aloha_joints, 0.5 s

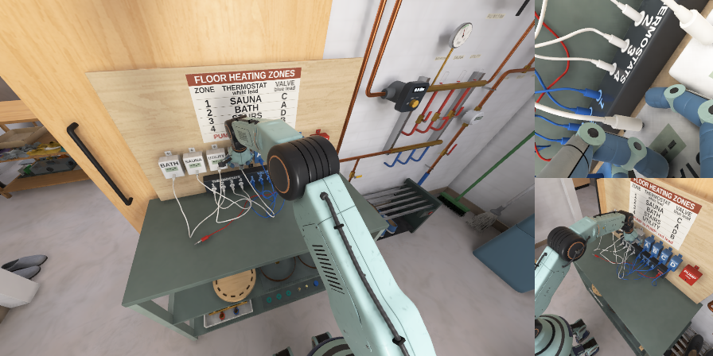R joints -11 43 58 -7 51 15, 707 120 179, 37 0 -93, 93 -2 37, 51, tips 0 28 102, 34 12 143, -34 14 143. Torso joints 277. Base. Camera 52 186 685, 72 -21 -66, -28 -96 0
[-0.193, 0.743, 1.010, -0.123, 0.888, 0.269, 0.36, 0.000, 0.028, 0.102, 0.034, 0.012, 0.143, -0.034, 0.014, 0.143, 0.277, 0.000, 0.000, 0.000]

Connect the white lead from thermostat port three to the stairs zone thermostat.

[-0.195, 0.704, 1.074, -0.124, 0.860, 0.266, 0.36, 0.000, 0.028, 0.102, 0.032, 0.020, 0.143, -0.031, 0.014, 0.143, 0.277, 0.000, 0.000, 0.000]
